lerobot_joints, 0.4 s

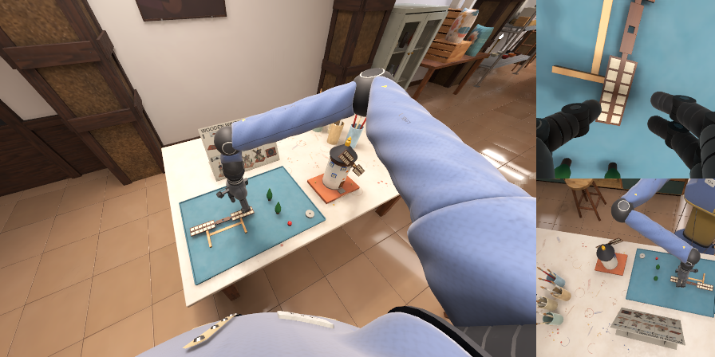R joints 92 12 -107 111 -72 -9 156, 616 103 90, 8 3 -100, 85 53 8, 54, tips 0 -39 176, 15 38 178, -15 37 178. Torso joints 720. Base. Head -3 47. Camera 137 -7 775, 68 -3 -74, -5 -100 0
{"j1.pos": 91.9, "j2.pos": 11.6, "j3.pos": -107.3, "j4.pos": 110.8, "j5.pos": -72.4, "j6.pos": -9.0, "j7.pos": 156.3, "grip.pos": 36, "thumb_x.pos": 0.0, "thumb_y.pos": -39.2, "thumb_z.pos": 176.4, "index_x.pos": 15.2, "index_y.pos": 37.6, "index_z.pos": 178.3, "middle_x.pos": -15.2, "middle_y.pos": 37.3, "middle_z.pos": 178.3, "t1.pos": 720.0, "forward.pos": 0.0, "left.pos": 0.0, "turn_left.pos": 0.0, "pan.pos": -2.7, "tilt.pos": 47.1}

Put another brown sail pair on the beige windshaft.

{"j1.pos": 90.7, "j2.pos": 6.3, "j3.pos": -110.0, "j4.pos": 105.3, "j5.pos": -70.9, "j6.pos": -5.0, "j7.pos": 165.0, "grip.pos": 36, "thumb_x.pos": 0.0, "thumb_y.pos": -39.3, "thumb_z.pos": 176.4, "index_x.pos": 15.2, "index_y.pos": 37.5, "index_z.pos": 178.2, "middle_x.pos": -15.2, "middle_y.pos": 37.4, "middle_z.pos": 178.3, "t1.pos": 723.2, "forward.pos": 0.0, "left.pos": -0.1, "turn_left.pos": 0.0, "pan.pos": -2.6, "tilt.pos": 47.0}
